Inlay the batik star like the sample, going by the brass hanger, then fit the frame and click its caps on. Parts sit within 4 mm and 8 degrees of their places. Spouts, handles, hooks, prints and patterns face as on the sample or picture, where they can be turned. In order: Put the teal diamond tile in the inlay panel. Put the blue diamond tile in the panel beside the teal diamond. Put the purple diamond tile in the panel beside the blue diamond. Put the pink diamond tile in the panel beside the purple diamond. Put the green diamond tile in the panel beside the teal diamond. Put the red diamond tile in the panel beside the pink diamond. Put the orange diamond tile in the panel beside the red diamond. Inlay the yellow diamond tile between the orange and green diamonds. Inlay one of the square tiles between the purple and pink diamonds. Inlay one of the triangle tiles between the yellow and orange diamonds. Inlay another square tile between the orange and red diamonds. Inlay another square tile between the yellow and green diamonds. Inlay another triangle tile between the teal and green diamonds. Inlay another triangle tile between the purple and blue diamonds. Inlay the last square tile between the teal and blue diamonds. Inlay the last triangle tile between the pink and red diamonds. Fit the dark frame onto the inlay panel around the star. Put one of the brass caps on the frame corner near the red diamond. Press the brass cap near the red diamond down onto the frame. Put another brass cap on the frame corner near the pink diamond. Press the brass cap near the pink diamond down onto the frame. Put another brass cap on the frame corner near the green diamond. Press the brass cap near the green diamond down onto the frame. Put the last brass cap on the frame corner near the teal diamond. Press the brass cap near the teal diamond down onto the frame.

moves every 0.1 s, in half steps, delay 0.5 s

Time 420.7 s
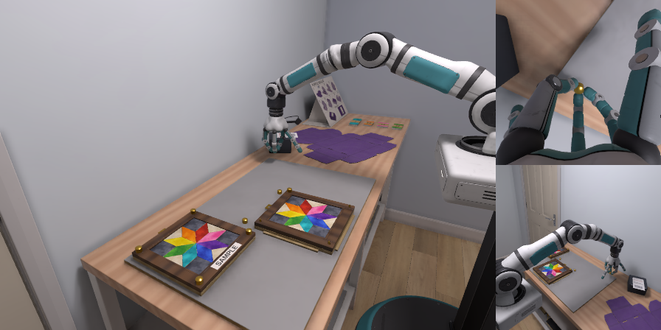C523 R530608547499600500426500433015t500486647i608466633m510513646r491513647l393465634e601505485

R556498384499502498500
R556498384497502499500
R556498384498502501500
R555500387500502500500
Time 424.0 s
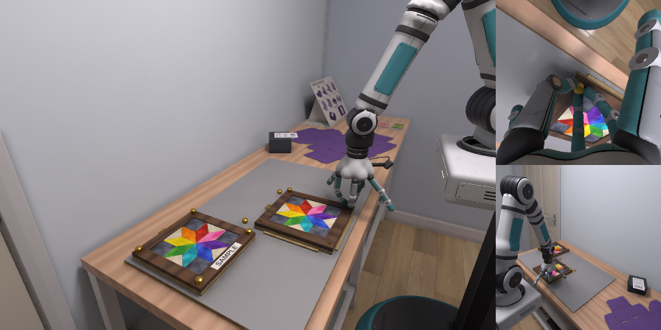C523 R578614443500600500421500439015t500486647i608466633m510513646r491513647l393465634e626462437

Rm499499500
R503500501t500501500m500499500r500499500
Rt500499500m500501500r500501500
hold
Rt500499500m501501500r499501500
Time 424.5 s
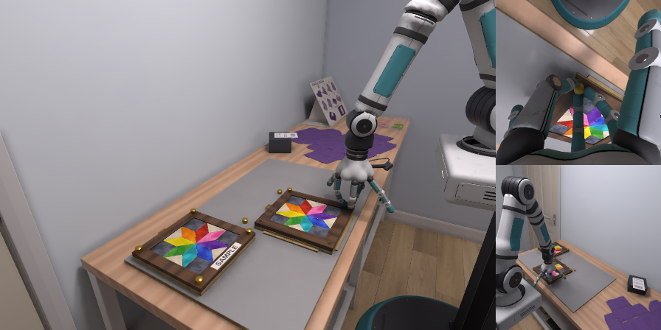C523 R578615443499600500421500439015t500486647i608466633m510514646r491513647l393465634e625462437

Rt500498500m501501500r499501500
R500496500502500499500t500496500m502503500r498503500
R498484497505500492500t500495500m502503500r498503500
R493476493509498488500t500496500i502499498m502502500l497499498
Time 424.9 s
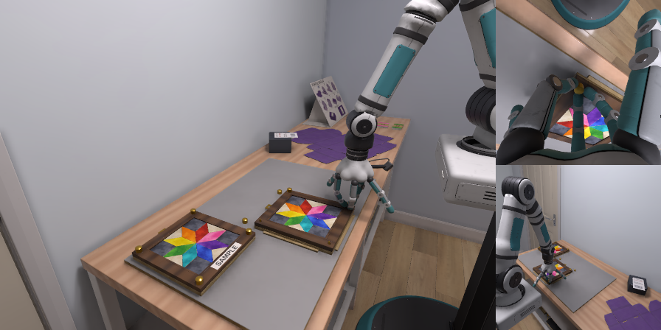C523 R578615443499600500421500439016t500486647i608466633m510514647r490513647l393465634e625463437

R481484484513500483500t500497500i504498497l496499497
R469496477517500478500l495499496
R478506483515500482500i503499497r500500499
R492510495508500490500l498499498
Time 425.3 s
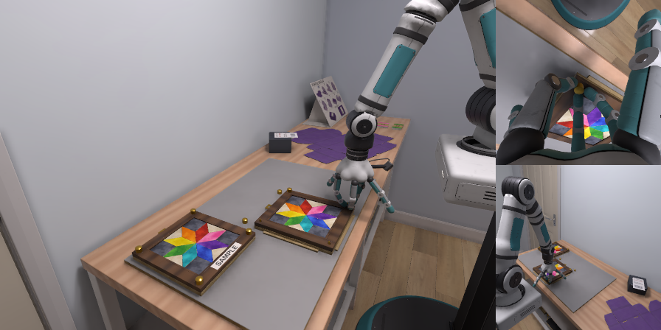C523 R578615443500600501421500439019t500483647i608466633m511515647r489515647l393465634e625463437

R503512501502500496500
R505516501i501499499
R505522501
R504528500
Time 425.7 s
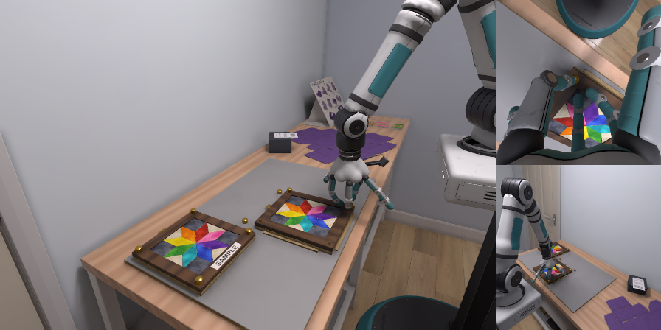C523 R574612440513599510422516439026t500479647i611464631m513517647r488517647l390464631e620465433

R504530500
R504532500t500498503
Rt500497504
hold
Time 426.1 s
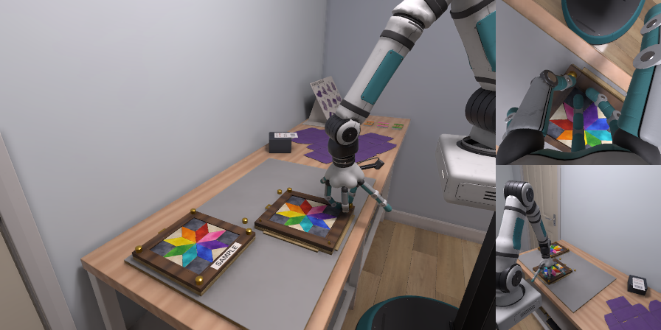C523 R573614439518597514423523440025t500480645i612464629m513517647r488517646l388463629e616467431

Rt500497505
Rt500496505
R504530500t500492505m502503500r498503500
R503518501t500489505m503504500r496505500
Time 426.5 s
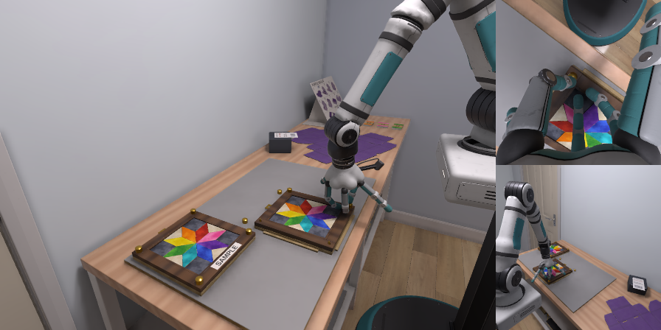C523 R573615439519597516424525440025t500481644i613463629m513517647r488517646l388463629e614468431

R503502501t500488505
R507488503492500510500t500488504
R506478506491500512500t500489503
R494478513489502513500t500499499
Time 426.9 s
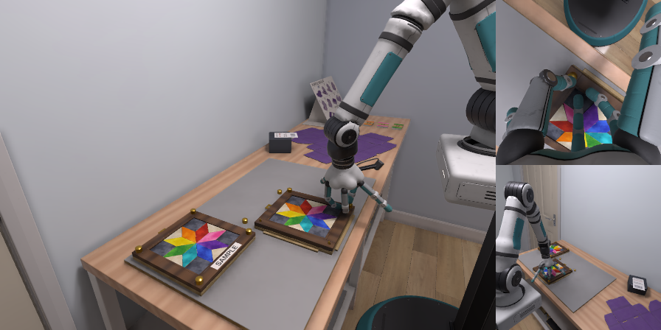C523 R573614439520597516424526440025t500481645i613463629m513517647r488517646l388463629e614468431

R480484524490504511500t500505497
R454488544489508513500t500506497
R431490560487512517500
R415490575489516516500t500502499
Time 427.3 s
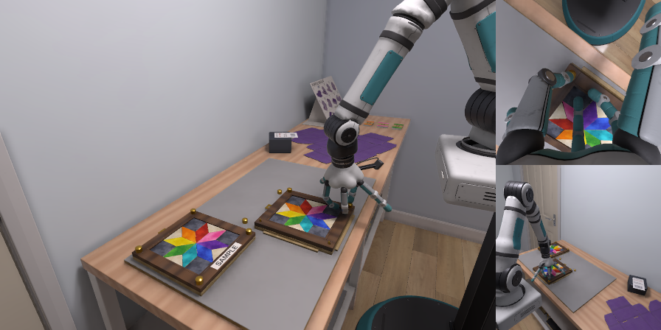C523 R572613439518597514423523440038t500470650i613463629m515521647r485521646l388463629e617467431

R405492586494516513500
R400498589497516507500
R402504585499516503500
R411508577501516502500
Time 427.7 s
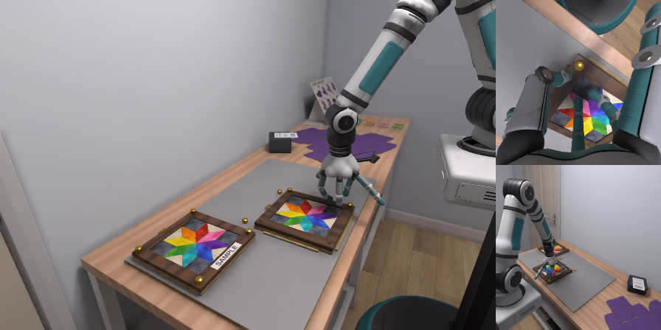C523 R567610444509599506420511441038t500471648i613463629m515521647r484522646l388463629e621465436

R426510566501514502500
R450508545501510502500
R472506527
R488502512
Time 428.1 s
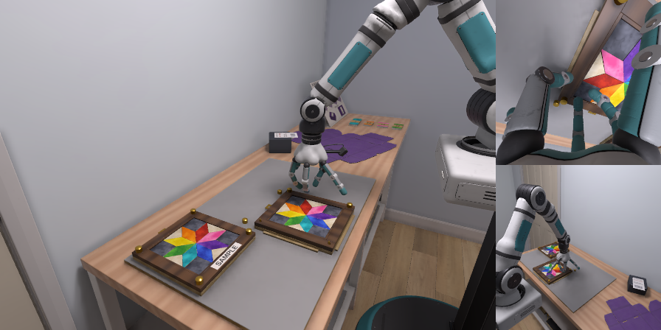C523 R545608462501600500413500451037t500473647i613463629m515521647r484522646l388463629e612471445

hold
hold
hold
hold
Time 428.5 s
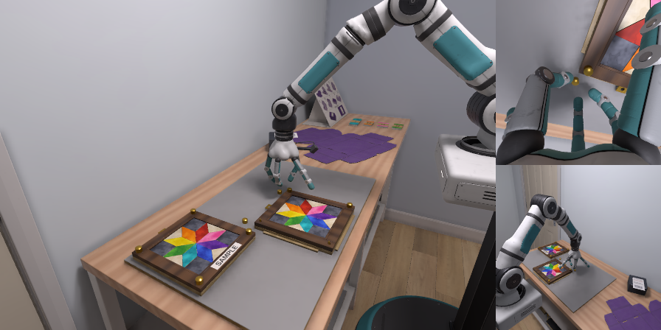C523 R529611476500600499408500460037t500473647i613463629m515521647r484522646l388463629e602481452

R503516501500502500500t500504500m498497500r502498500
R504534500t500505500m497496500r503497500
R504540500t500505500m497496500
R503536501t500505500m497496500r503496500
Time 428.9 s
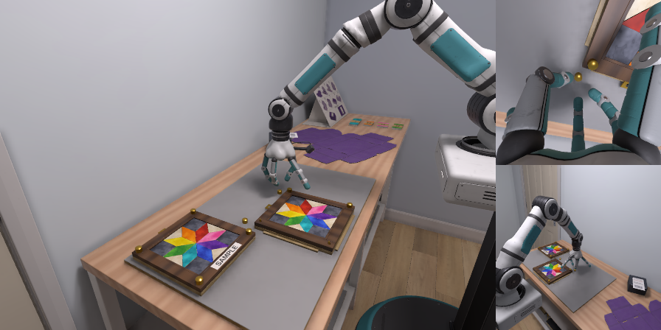C523 R527611478500600500408500461037t500473647i613463629m515521647r484522646l388463629e601482453

R503526501t500505500m497496500r502496500
R503514501t500505500m497496500r502496500
Rt500505500m497495500r503496500
Rt500505500m497495500r503496500
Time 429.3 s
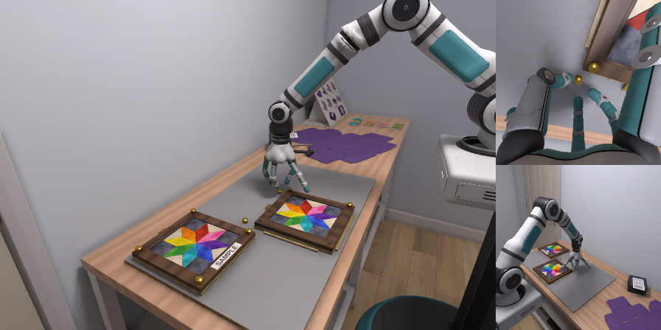C523 R527615478500600500408500462033t500476647i613463629m514520647r485520646l388463629e599484454

Rt500505500m496495500r503496500
Rt500505500m496495499r503496500
Rt500502499m498498498r501499499
Rt500502498i498501502r501499498l502501502
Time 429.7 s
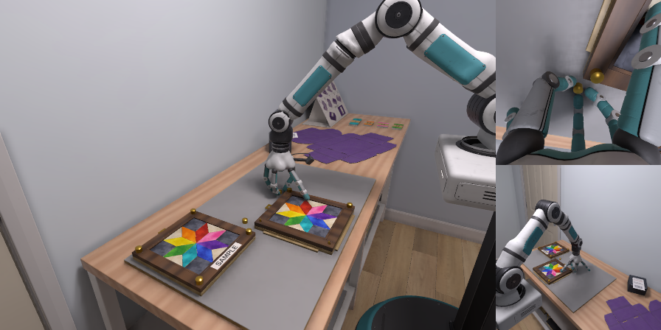C523 R527621478500600500408500462022t500482647i613463629m511515647r488516646l388463629e596487454

R503498501i496501503l503501503
R503486501i496502504
R502470499i497501503l503501503
R498454489
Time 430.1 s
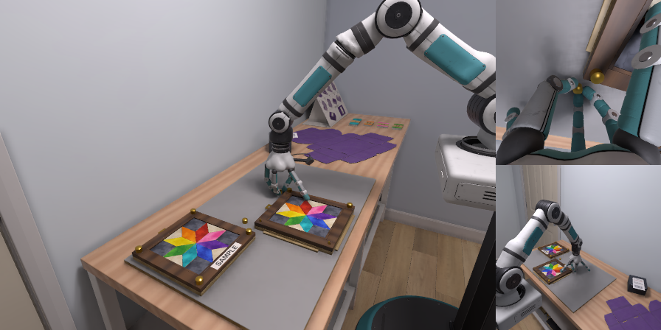C523 R527621478500600500408500462014t500486648i613463629m509511648r490513647l388463629e596487454

R494444475500502500500
R484450451
R474464427500504500500
R463480405500504500500
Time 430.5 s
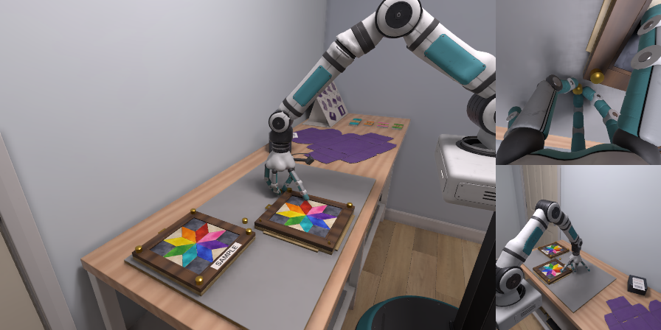C523 R527620478500600500408500462014t500486647i610464632m509512647r490514646l390464631e597487454

R459492391500504500500
R459500387500506500500
R460502388500506500500
R465504400498506501500
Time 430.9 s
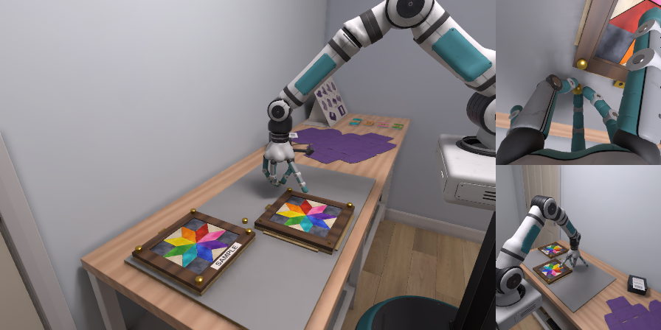C523 R525610472500600500407500462014t500486647i609465633m508511647r490514646l392465633e600482450

R470506415
R481504441498502501500
R489502467
R496500486i501500499m500499500
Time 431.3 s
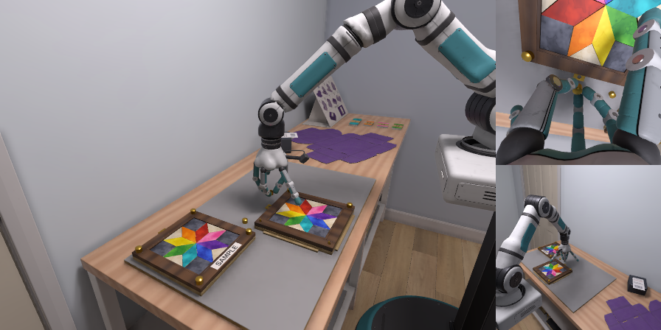C523 R516608448500600501406500466014t500486647i608465633m508511647r490514646l392465633e597483439

hold
hold
Ri499500501
R503498501
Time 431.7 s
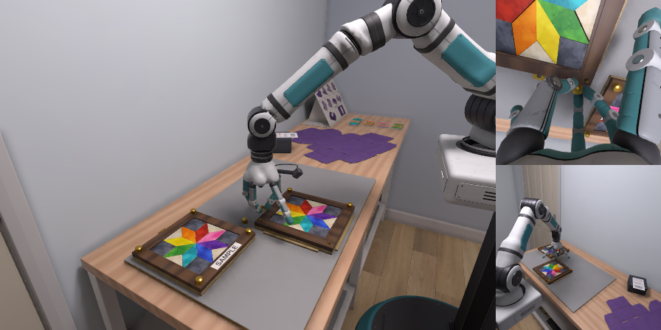C523 R509610430500600501405501469014t500486647i608465633m508511647r490514646l392465633e592488431

R501506495
R499514491i501500499r500498500
R501514495
R502510499
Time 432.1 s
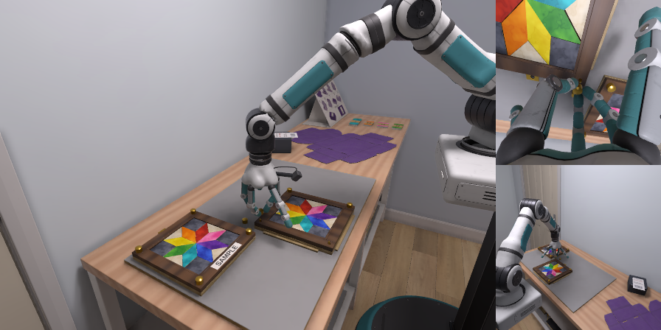C523 R508610428500600500405500469015t500486647i609465633m509512647r490514646l392465633e592488430

R503506501
R503506501
R503508501
R503506501
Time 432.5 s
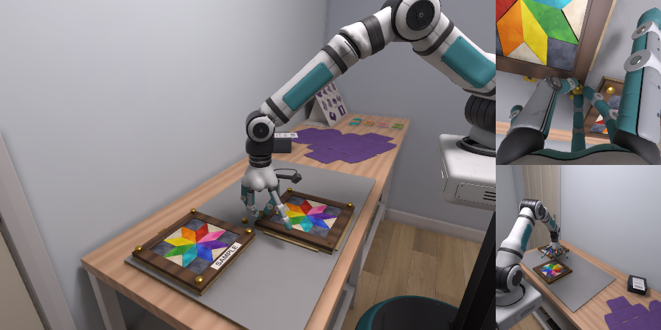C523 R508612426500600500405500469015t500486647i608465633m509512647r490514646l392465633e591489430

R503502501m498499500r502498499
hold
hold
hold
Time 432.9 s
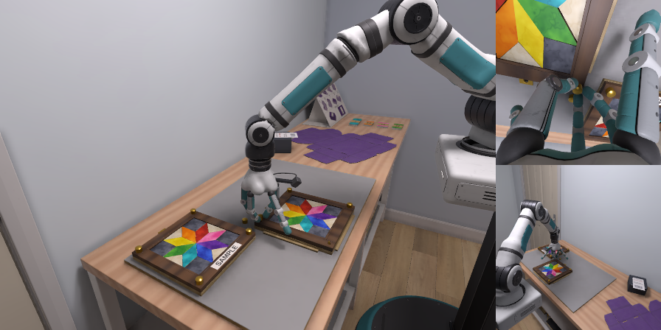C523 R508614426500600500405500469015t500486647i607465634m509512647r490514647l392465633e590491430

hold
R503500501t500501499i501499499m500499499r501499499
Rt500501500i501500500m500500499r500500501
Rt500499500m500501500r500501500
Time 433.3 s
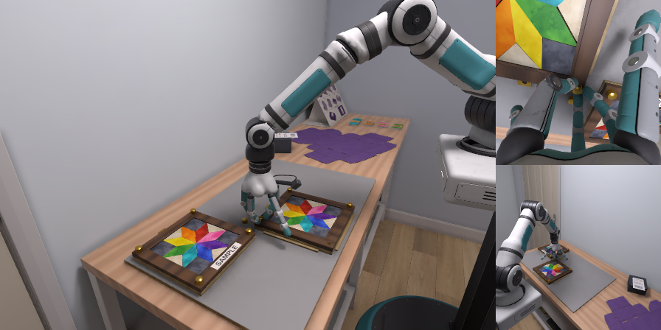C523 R508615426500600500405500469014t500486647i607465634m508512648r490514647l392465633e590491430

Rt500499500m501501500r499501500
Rt500498500i500500501m501502501
R501494502t500498500i498501502r499502500
R498482501503500493500t500495500i499500501m503504500r497504500
